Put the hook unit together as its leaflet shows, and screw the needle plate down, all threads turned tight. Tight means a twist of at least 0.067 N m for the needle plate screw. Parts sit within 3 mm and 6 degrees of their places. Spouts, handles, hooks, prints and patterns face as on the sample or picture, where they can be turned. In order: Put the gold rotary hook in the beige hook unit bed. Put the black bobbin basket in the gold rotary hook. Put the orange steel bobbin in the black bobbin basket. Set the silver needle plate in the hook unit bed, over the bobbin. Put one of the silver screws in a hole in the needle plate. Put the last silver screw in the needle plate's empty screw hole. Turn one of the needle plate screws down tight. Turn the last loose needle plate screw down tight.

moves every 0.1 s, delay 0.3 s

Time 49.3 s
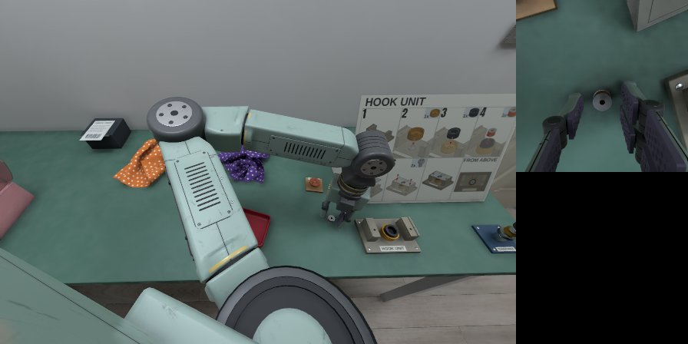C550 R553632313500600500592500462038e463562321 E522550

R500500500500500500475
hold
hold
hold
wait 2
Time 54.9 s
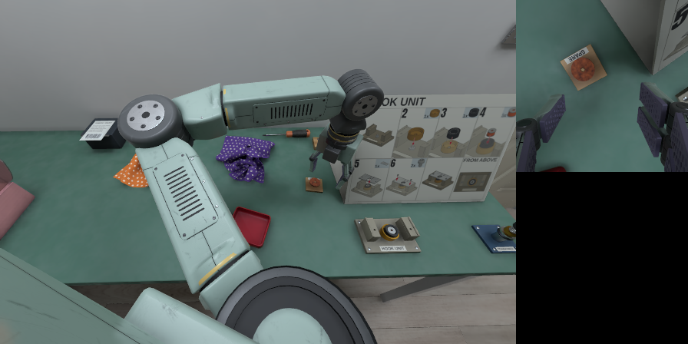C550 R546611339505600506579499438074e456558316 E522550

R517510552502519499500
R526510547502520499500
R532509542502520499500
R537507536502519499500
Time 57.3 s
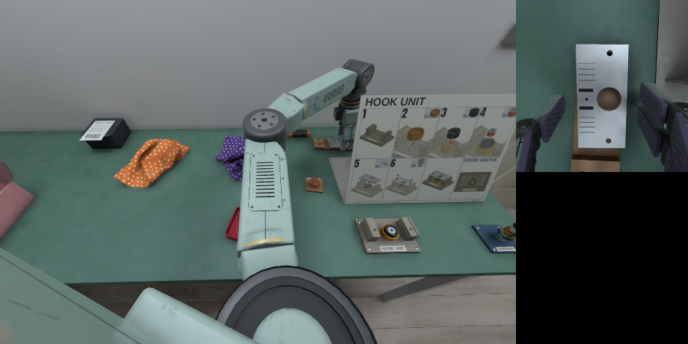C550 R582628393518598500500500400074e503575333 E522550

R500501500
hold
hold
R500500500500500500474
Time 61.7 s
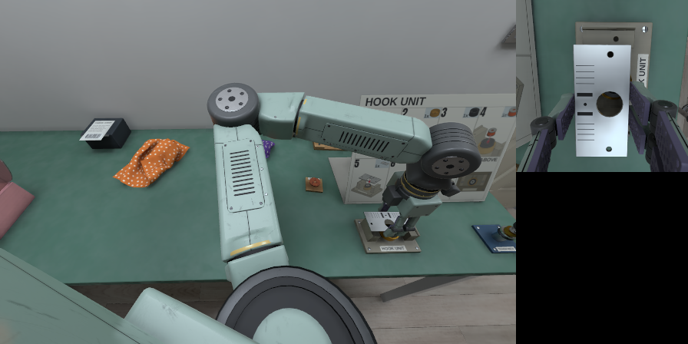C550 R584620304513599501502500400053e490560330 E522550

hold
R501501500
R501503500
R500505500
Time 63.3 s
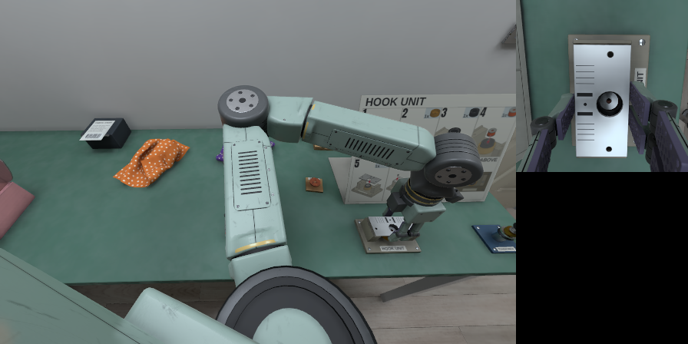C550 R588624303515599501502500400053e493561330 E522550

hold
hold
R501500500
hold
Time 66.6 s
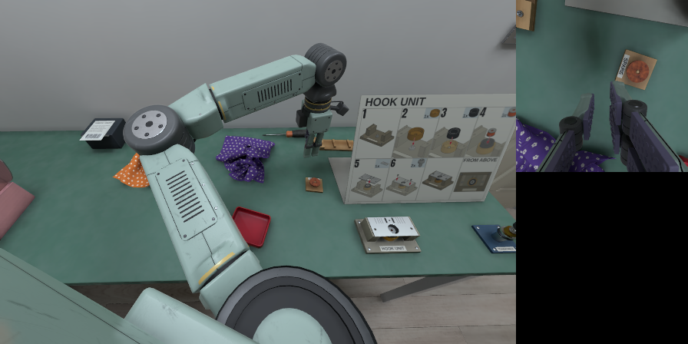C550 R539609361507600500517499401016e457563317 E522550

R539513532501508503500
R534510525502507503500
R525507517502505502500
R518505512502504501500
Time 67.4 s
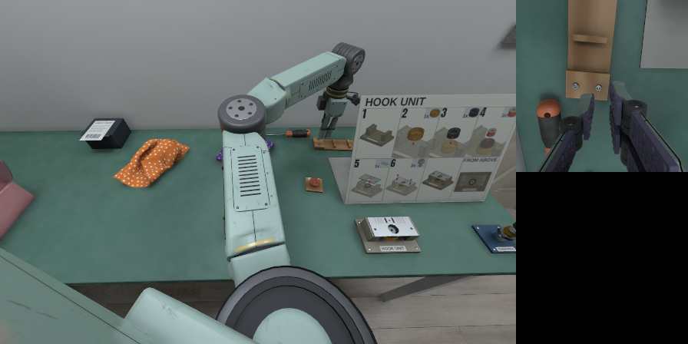C550 R560618390500600499502499400016e493567331 E522550

hold
hold
R501506500
R500512500
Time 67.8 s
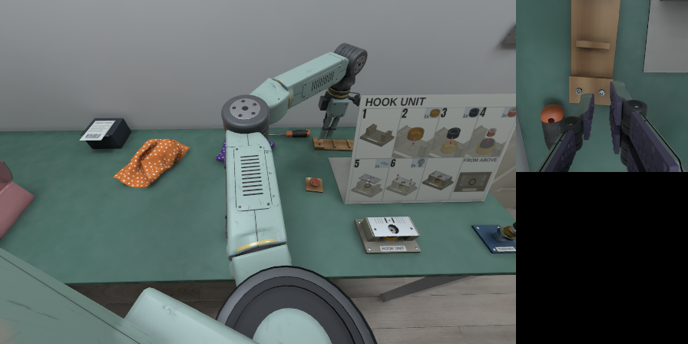C550 R561619391500600500502500400016e493567331 E522550

R500518500
R500519500
R500516500
R500512500
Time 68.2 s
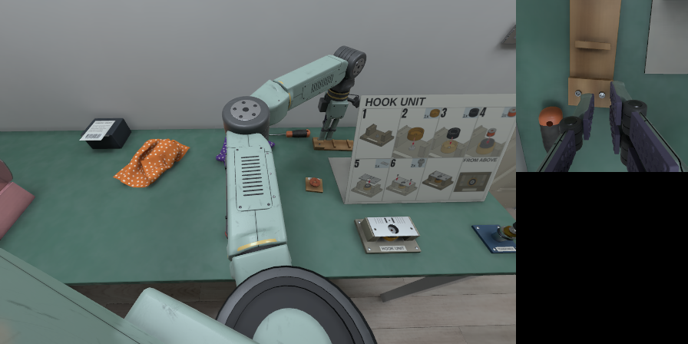C550 R561621391500600500502500400016e493568332 E522550

R500509500
R500508500
hold
hold
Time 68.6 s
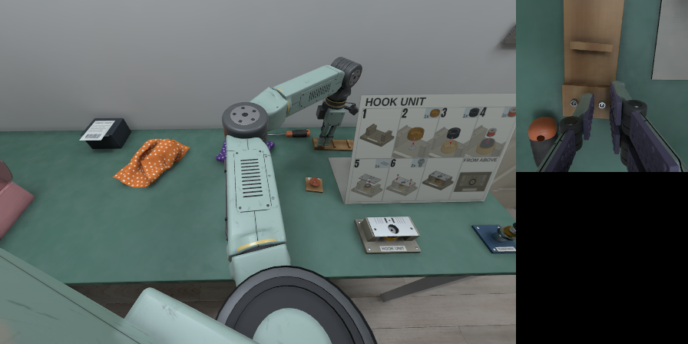C550 R561628391500600500502500400016e493571332 E522550

R500501500500500500490
hold
hold
hold
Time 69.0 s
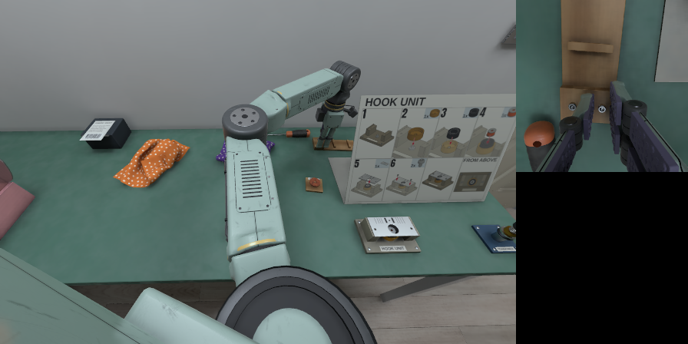C550 R561630391500600500502500400016e493572332 E522550

hold
hold
hold
hold
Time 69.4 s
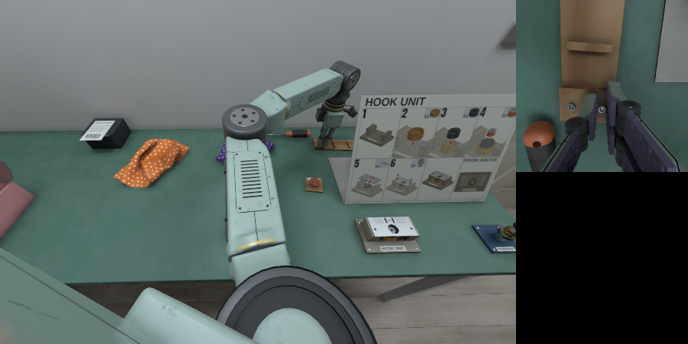C550 R561630391500600500502500400008e493572332 E522550

R500492500
R498484498500498500500
R492478491500492500500
R484478482500485500500
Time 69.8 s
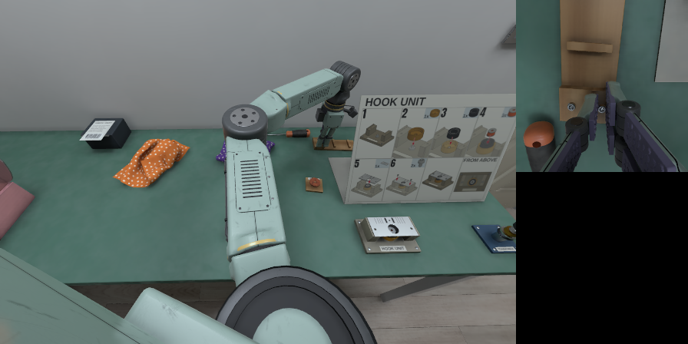C550 R561630391500600500502500400007e493572332 E522550

R477480473500476500500
R473483464500468500500
R473485455499462500500e455491483
R476487447499458500500
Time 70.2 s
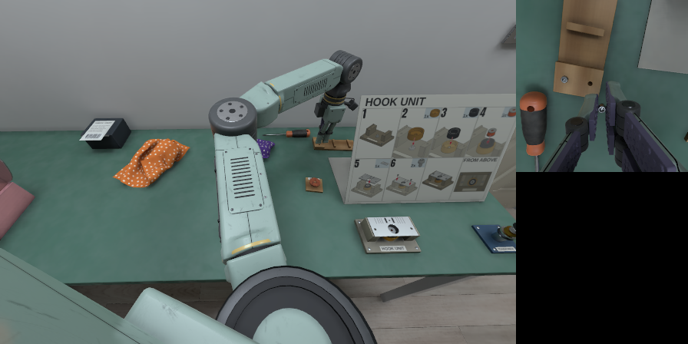C550 R556621385500600501518501402007e487567330 E522550

R485489442499455500500
R494491440499455500500
R504495440498455500500
R511498440498455500500
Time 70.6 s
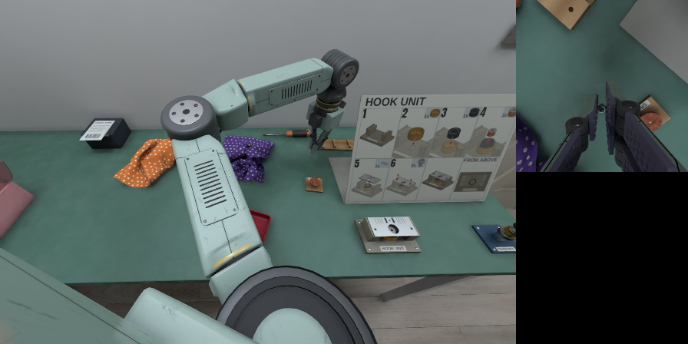C550 R546614365500600501568501427007e468563323 E522550

R519501442499457500500
R525504443499458500500
R531506445499460500500e522488508
R535508449499461499500e530499515
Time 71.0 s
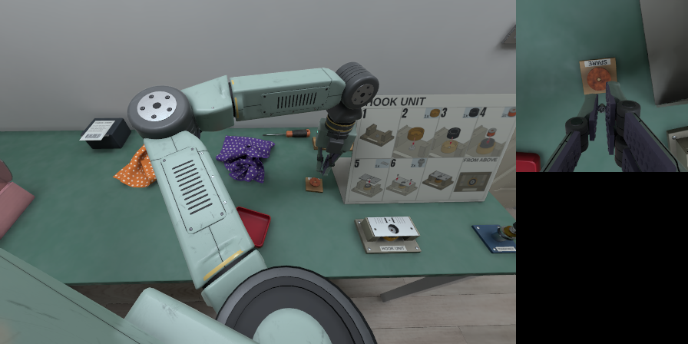C550 R548612340500600501599500484007e460555317 E522550

R536509455499464499500e535499516
R535509459499468500500
R530509466499473500500
R524508472499478499500e531499508
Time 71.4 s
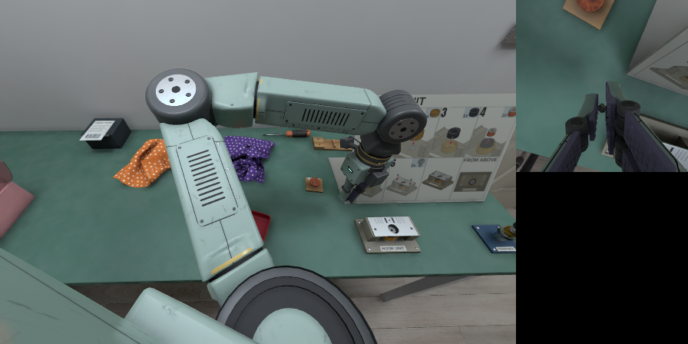C550 R561615318500600501591500541007e469550320 E522550

R516506481500485499500e520510509
R511504487500490499500e513512508
R506501494
R502500498499498500500
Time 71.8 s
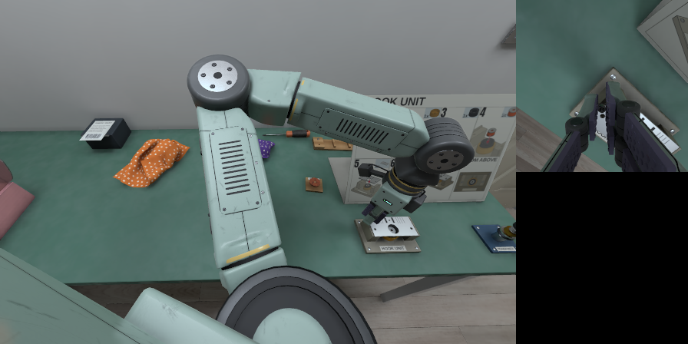C550 R572619304499600500571500571007e484546324 E522550

hold
hold
R500501501
R500501502
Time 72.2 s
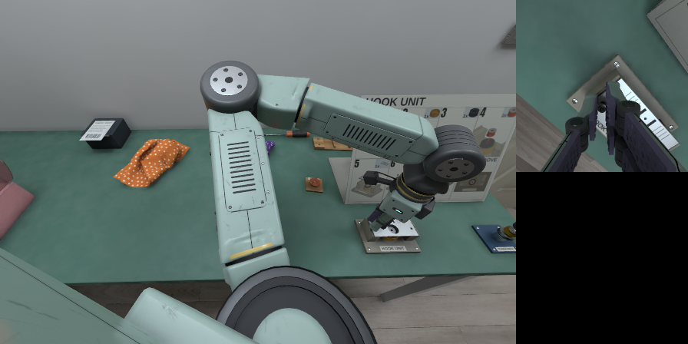C550 R574620302500600500566500575007e488549326 E522550

R500501501
R500501500
R500502500
R500503500
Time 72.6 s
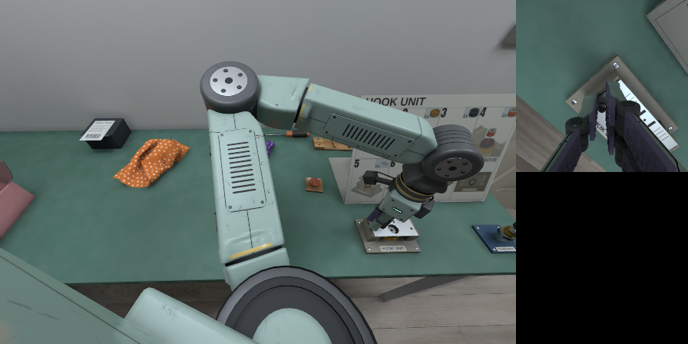C550 R574620302500600500566501575007e488549326 E522550

R500503500
R500503500
R500503500
hold
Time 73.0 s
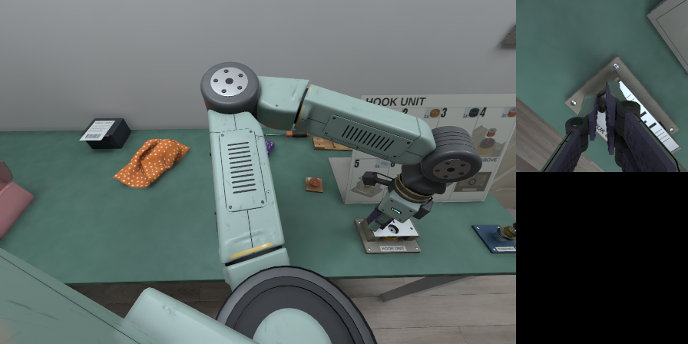C550 R574621302500600500566501575007e488550326 E522550

hold
R502501502500524500500
R503501503500549499500
R504501502500558499500
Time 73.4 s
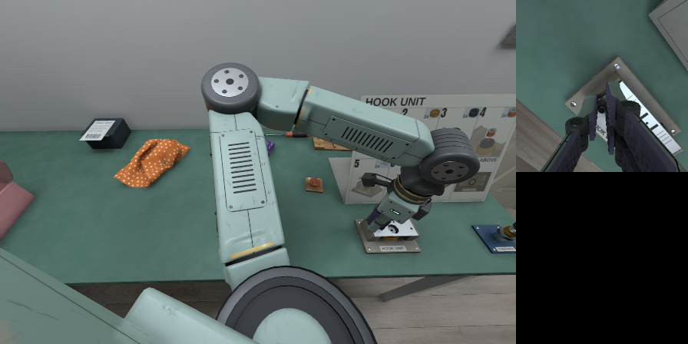C550 R574622302500600500566500575007e488550327 E522550

R504501502500560500500e504521507
R505501501501561500500e507520506
R505501500500561499500e505518505
R504501499500559499500e505517504
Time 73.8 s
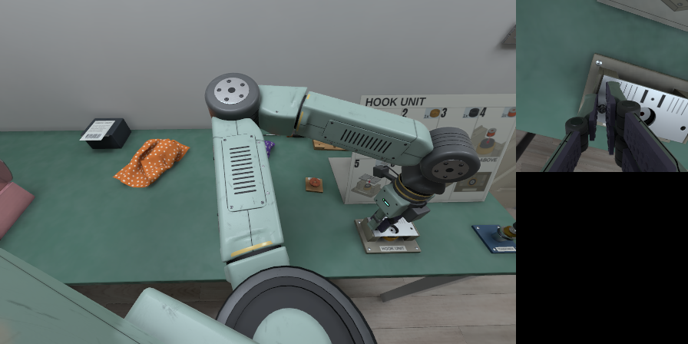C550 R576622303500600500598500519007e489555328 E522550

R504501498500559499500e504517504
R503501497500560500500
R502501497500560500500
R501501496500561499500
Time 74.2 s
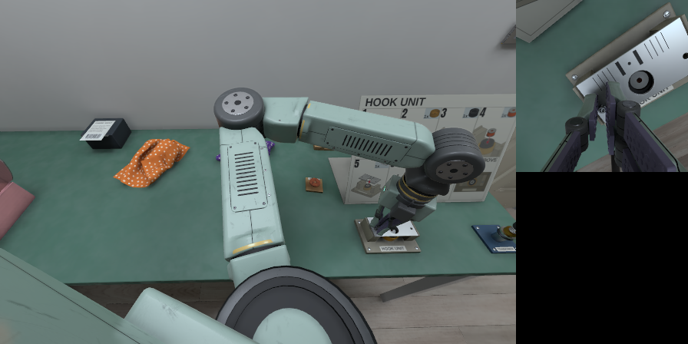C550 R577622302500600500577500436007e491562330 E522550

R501501496500561499500
R500501496500560500500
R499501497500560500500e502516502
R498501497500560500500
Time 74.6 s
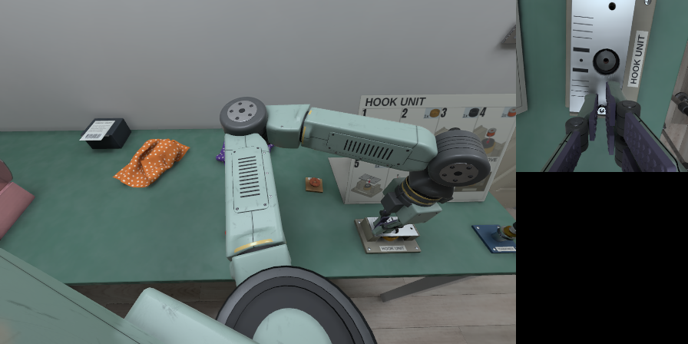C550 R578622301500600500500500400007e493568332 E522550

R497501497500560500500e498502500
R497501498500560500500e495492499
R496501499500560500500
R496501500500560500500
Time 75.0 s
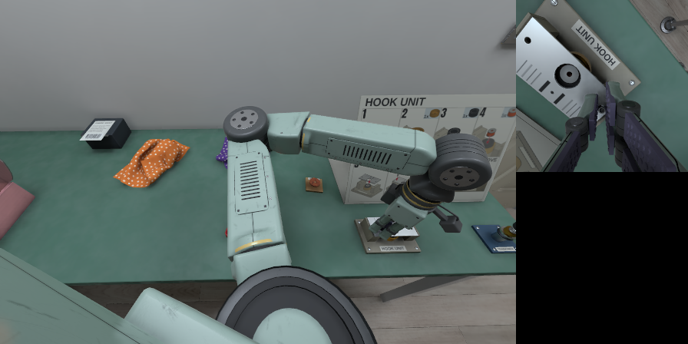C550 R577622299500600500423500436007e494573332 E522550

R496501501500559500500e496501499
R496501502500560500500e495494498
R497501503500561500500e495499499
R497500504500559500500
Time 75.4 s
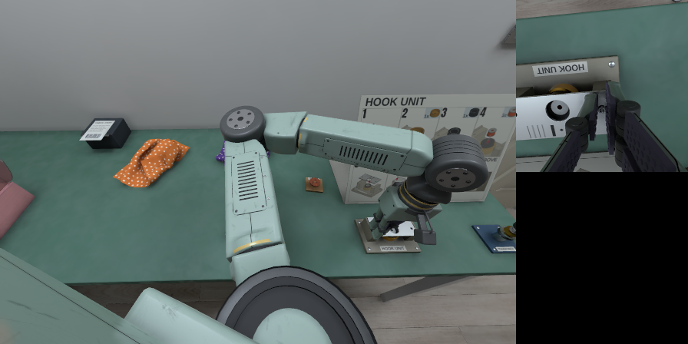C550 R576622299500600500402500518007e493573332 E522550

R498500504500560500500
R499500505500560500500
R500500504500555500500
R500500503501535500500
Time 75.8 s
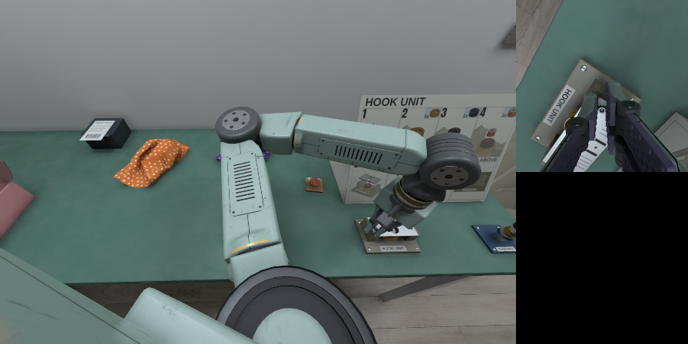C550 R574622300500600500452500588007e490573332 E522550

R500500501501513500500
hold
hold
R500500501500500500507
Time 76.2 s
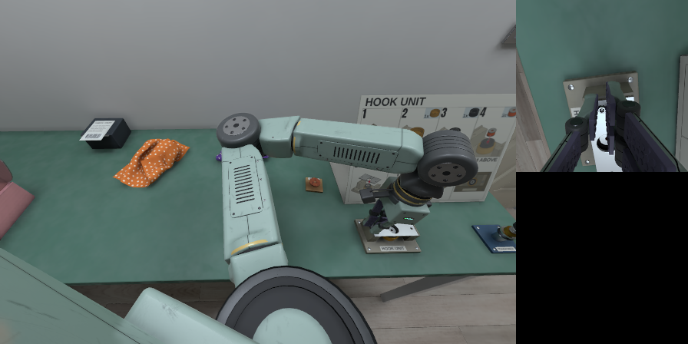C550 R574622301500600500513500599007e490577332 E522550

hold
hold
hold
hold
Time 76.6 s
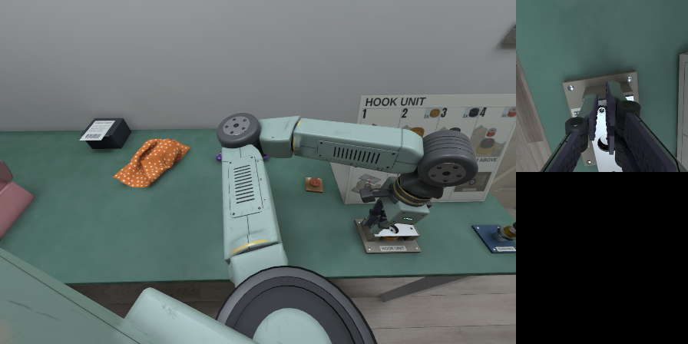C550 R574622301500600500514500599009e490577332 E522550

hold
R500493500500499500500e500487499
R498485501500498500500e494476498
R493483508500492500500e487477496
R487487516500484500500
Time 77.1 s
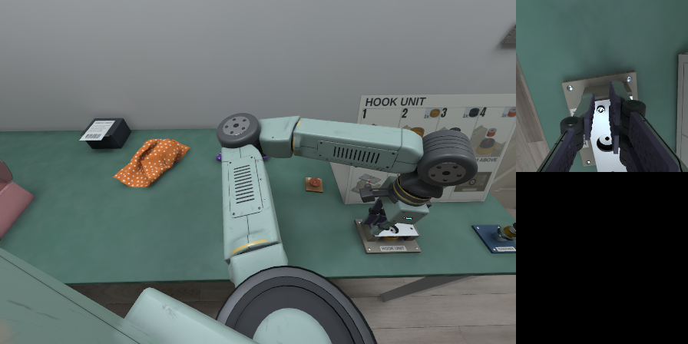C550 R574621301500600500514500599015e490577332 E522550

R480492525500476500500
R474497533500470500500
R470502540500463500500
R467504546500457500500
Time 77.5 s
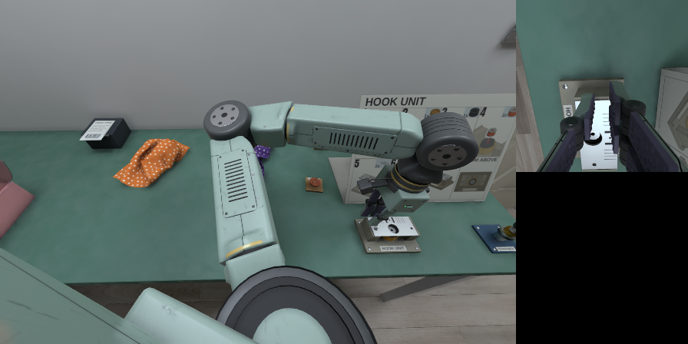C550 R570615306500600500498500600015e486569330 E522550

R468504549500455500500
R469504551500454500500
R472504554500454501500
R475505555501455501500
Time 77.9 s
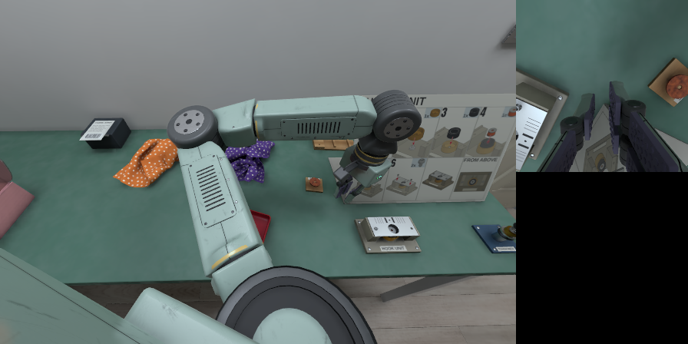C550 R557616324500600500444501583015e469569325 E522550

R480506558501455501500
R485506559501456500500
R494506560501457500500
R501506561501457500500
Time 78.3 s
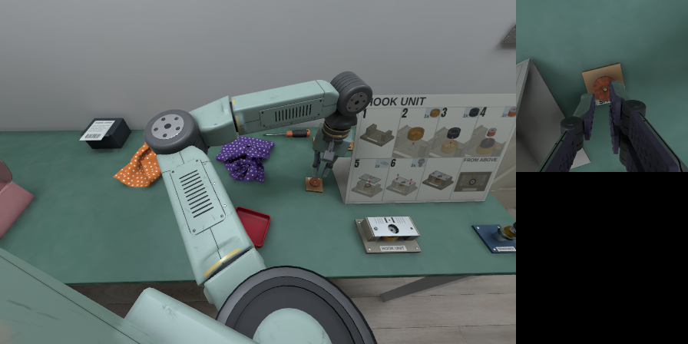C550 R546618347500600499404500529015e460568320 E522550

R512504559501456501500
R521501556501456501500
R528498548501459500500
R531496540502464500500
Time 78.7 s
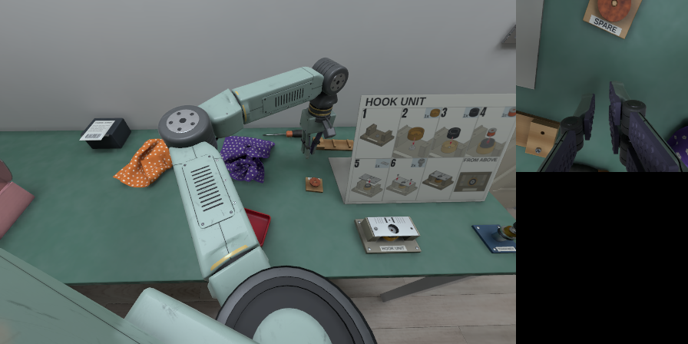C550 R543620372500600499406500466015e466567323 E522550

R530496530502471500500
R526496522502477500500
R519497515501484500500
R513498510501490500500
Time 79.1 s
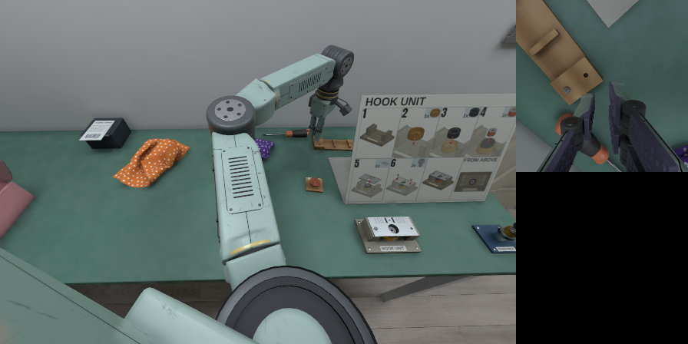C550 R554619391500600499440499420015e486566330 E522550

R508499505
R504500501501499500500
hold
hold
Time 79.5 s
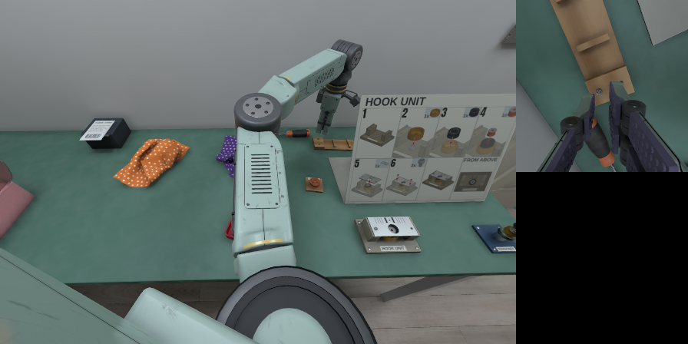C550 R561618398500600499459499409015e499566332 E522550

R500505500
R500512501
R500518501
R500519501
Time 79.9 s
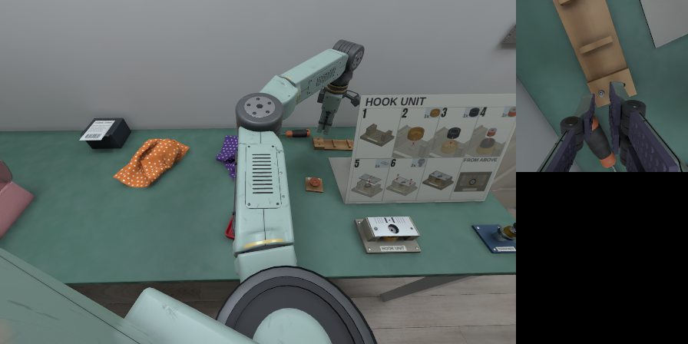C550 R562619398500600500459500409015e500566332 E522550

R500517500
R500512500
R500508500
R500507500
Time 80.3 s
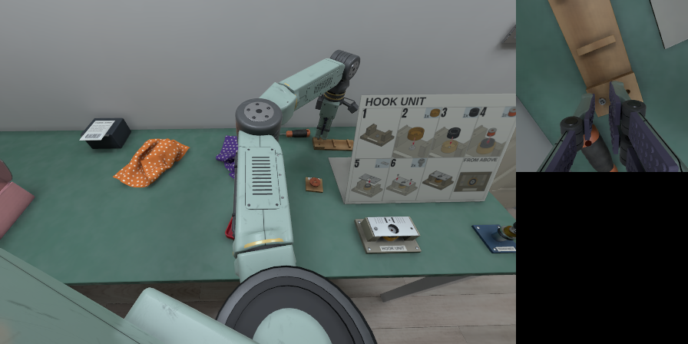C550 R561626398500600500459500409015e499569332 E522550

hold
hold
R500501500
hold
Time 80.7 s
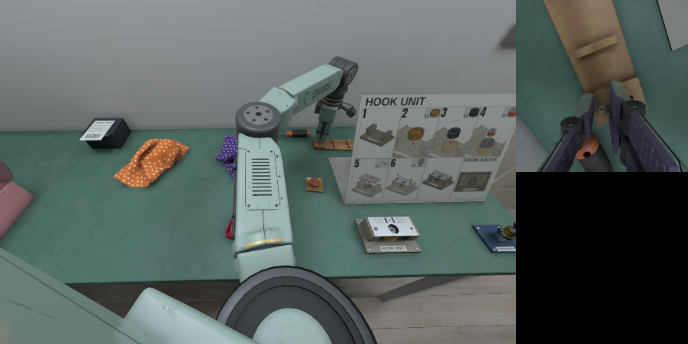C550 R562629398500600500459500409015e499571332 E522550

R500501500500500500492
hold
hold
hold
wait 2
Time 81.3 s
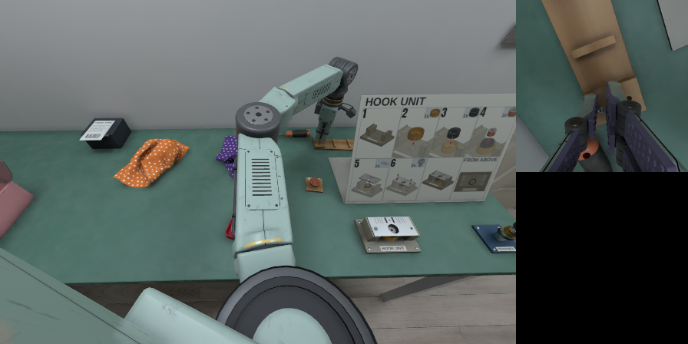C550 R562630398500600500459500409008e499571333 E522550

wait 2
R499492500500499500500
R498483498500497500500
R493475492500490500500
R488474485500482500500
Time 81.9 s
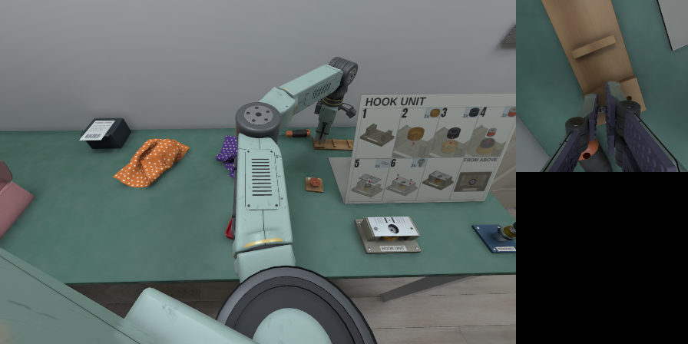C550 R561629398500600500459500409007e499571332 E522550

R482474476500472500500
R477475468500463500500
R476476460499457500500e456485486
R477477454499453500500
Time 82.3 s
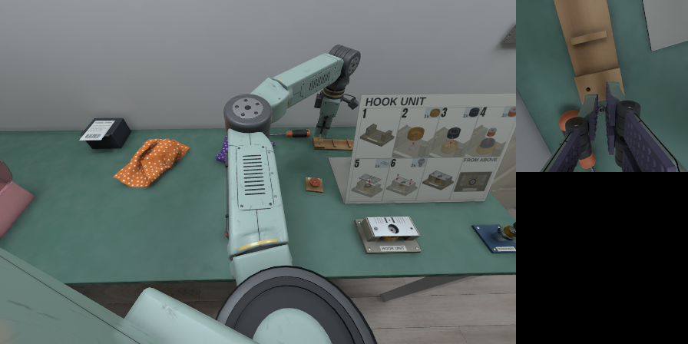C550 R558619393500600500477500403007e494566331 E522550

R481480450499452500500
R485483444499450500500
R493487441499452500500
R501491439499453499500
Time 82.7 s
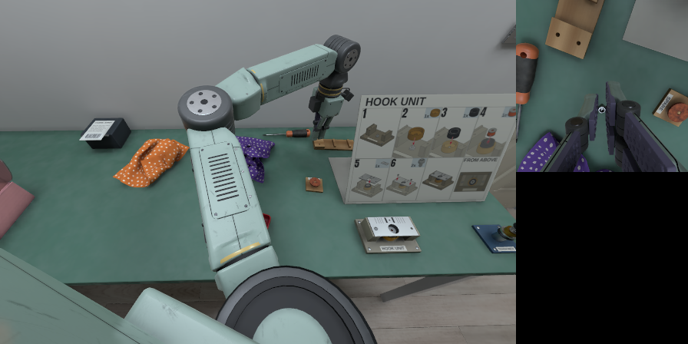C550 R548609376500600501540501409007e476559326 E522550

R511496440499455499500
R520500442498458500500e501493498
R529505446498462500500e512500507
R536509450499464500500e522506515
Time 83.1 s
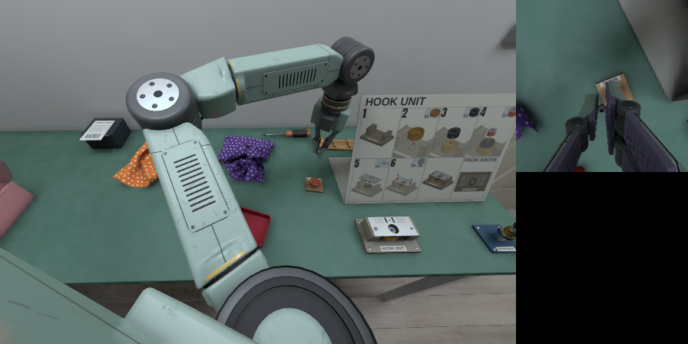C550 R546604351500600502590500456007e463550317 E522550

R542512454499467500500e533503518
R546514458499469499500e541510522
R547515464499472499500e546508520
R550515467499473499500e552500515
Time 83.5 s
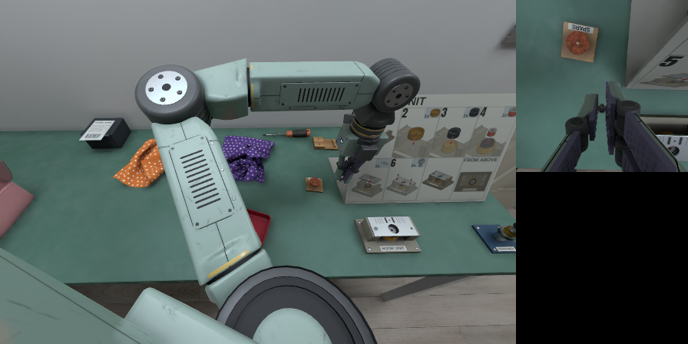C550 R559607329500600501599500510007e467547318 E522550

R550515471500475500500e554495510
R549515472500476499500e554495506
R542513477500479499500
R534510482500483499500
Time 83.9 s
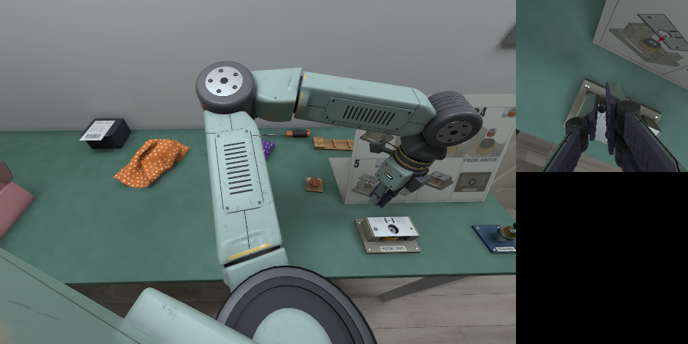C550 R579613313500600500587500549007e486549326 E522550

R524507487500488499500
R515504492500493499500
R508502496499496499500
hold
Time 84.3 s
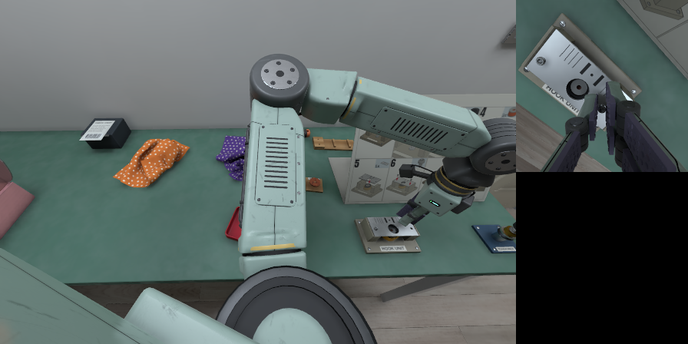C550 R595619304499600501570500571007e507547327 E522550

R500500500500500500500
hold
R500500500
R500501501
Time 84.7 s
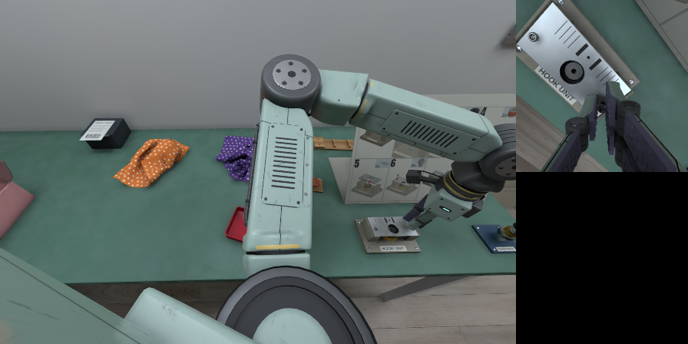C550 R598619302500600500566500575007e512547327 E522550

R500502501
R500503501
R500503500
R500503500
